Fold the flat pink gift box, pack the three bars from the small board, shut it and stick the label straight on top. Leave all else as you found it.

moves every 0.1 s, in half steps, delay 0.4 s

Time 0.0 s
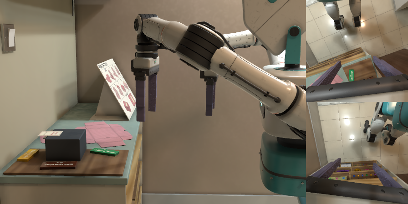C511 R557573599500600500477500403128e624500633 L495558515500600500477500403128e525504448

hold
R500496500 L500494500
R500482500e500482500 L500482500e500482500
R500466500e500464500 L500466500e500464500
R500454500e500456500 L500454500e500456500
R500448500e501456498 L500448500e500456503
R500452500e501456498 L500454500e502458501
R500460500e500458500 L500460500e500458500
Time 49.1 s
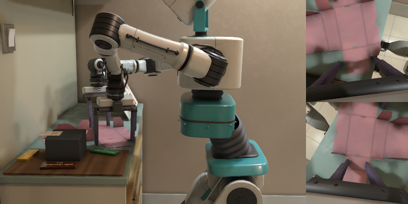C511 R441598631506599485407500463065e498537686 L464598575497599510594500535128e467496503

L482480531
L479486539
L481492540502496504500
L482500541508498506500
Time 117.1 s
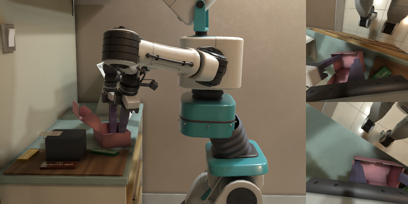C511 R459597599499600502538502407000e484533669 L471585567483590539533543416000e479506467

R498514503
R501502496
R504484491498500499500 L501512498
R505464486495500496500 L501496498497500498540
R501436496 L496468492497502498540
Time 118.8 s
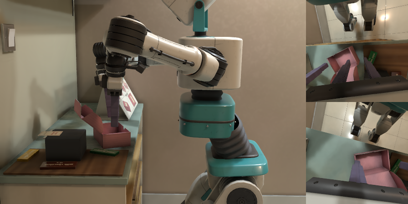C511 R458580601513599491505490401000e485527671 L466573554496597522503522403053e483499466

R493504507495532486500 L483500465482530501500
R494504505495532486500 L489500475487520501500
R492506504493534485500 L495502489493508500500
R492504504493534485500
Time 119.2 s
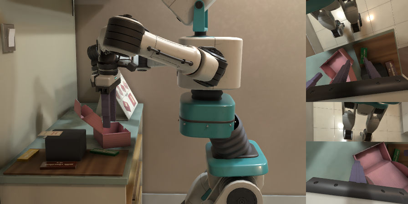C511 R456581602522596482478487403000e486530674 L462573546500600509479509403053e482499468

R493504507493532485500 L500500500500500500500
R493504507493532485500
R491504506493532485500
R491504506493532485500
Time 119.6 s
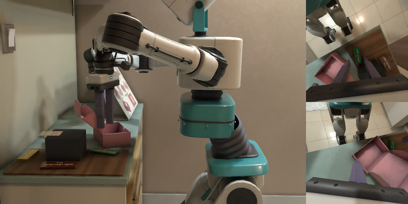C511 R455582604526592472453487413000e488532676 L460573541500600500464500407053e481497470

R491504506495534486500
R492504504495534486500
R491504506493532485540
R491504506493532485540
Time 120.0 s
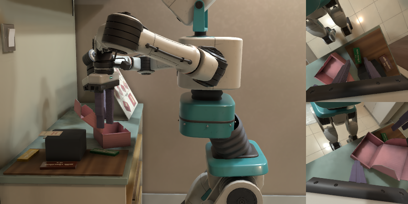C511 R453583605528587460432489427000e491535679 L460573541500600500464500407053e481497470

R488504506493532485540
R492502504495522489540
R498500503498510496540
R500500500500502500540
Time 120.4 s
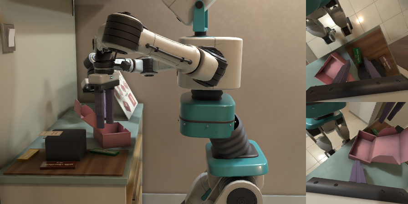C511 R451583606526582450415495447000e495537683 L460573541500600500464500407053e481497470

R500502500500500500540
R500502500500500500540
R500500500500500500528
hold
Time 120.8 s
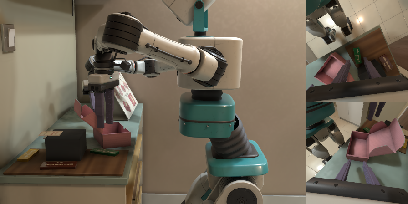C511 R449584607524579443407500462047e497539685 L460573541500600500464500407053e481497470

hold
hold
hold
R501500498
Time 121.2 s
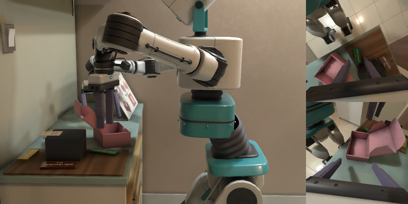C511 R449584607523579443407500463123e497539685 L460573541500600500464500407053e481497470

hold
R503500500
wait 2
L496538499
L494576498
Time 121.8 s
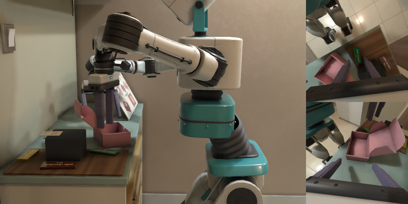C511 R450584607523579443407500463123e497539685 L460573541500600500464500407053e481497470

L497588498
L500578500e488528503
L502564501e489520509
L500548500
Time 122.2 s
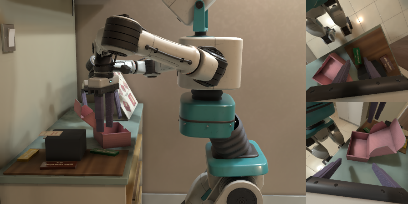C511 R450584607523579443407500463123e497539686 L459579541500600500464500407053e480498470

L498526499
L500508500
hold
L500500500500500500497
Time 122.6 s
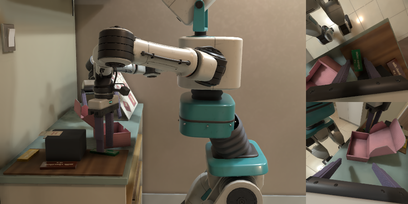C511 R450584607523579443407500463123e497538686 L459595541500600500464500407053e477505471

hold
hold
hold
L500500500500500500497
hold
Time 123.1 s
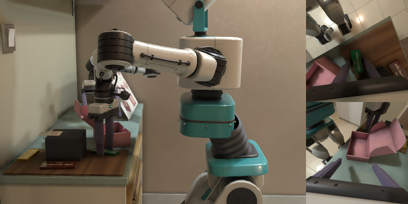C511 R450584607523579443407500463123e497539686 L459597541500600500464500407053e476507471

L500500500500500500497
hold
L500500500500500500497
hold
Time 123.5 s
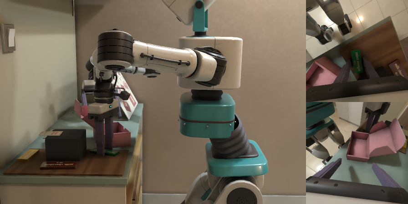C511 R450584607523579443407500463123e497539686 L459597541500600500464500407047e476507471

L500500500500500500497
hold
L500500500500500500497
hold
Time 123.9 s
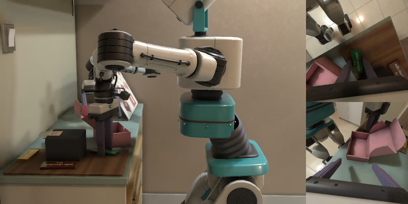C511 R450584607523579443407500463123e497539686 L459597541500600500464500407041e476507471

L500500500500500500497
hold
hold
hold
